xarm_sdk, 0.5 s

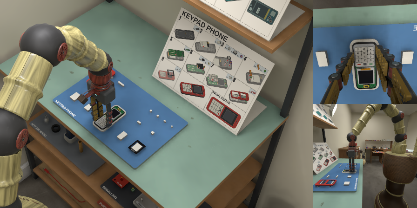R 573 236 42, 0 0 -100, -3 100 0, 44. Camera -156 -689 1502, 48 44 -76, 70 -71 3
arm.set_servo_cartesian([573.5, 236.2, 41.8, 179.9, -0.1, -178.5])
arm.set_gripper_position(281)

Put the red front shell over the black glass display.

arm.set_servo_cartesian([575.0, 236.9, 48.8, 180.0, -0.2, -178.5])
arm.set_gripper_position(370)
